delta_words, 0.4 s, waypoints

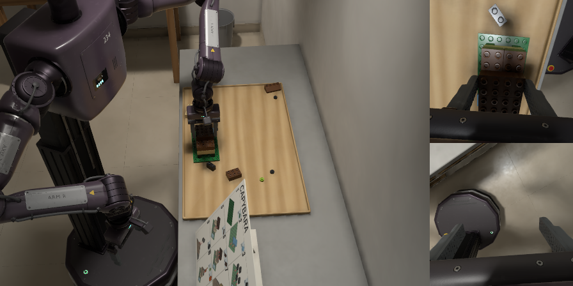R -279 1173 700, 0 100 0, -37 0 -93, 110. L -67 1196 1162, 0 100 0, -100 0 -9, 66. Base. Camera 1286, -2 73 68, 100 3 0

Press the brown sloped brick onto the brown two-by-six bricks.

R right 0 L right 1 up 15 away 1 tipaway 0 open 11 B500500500
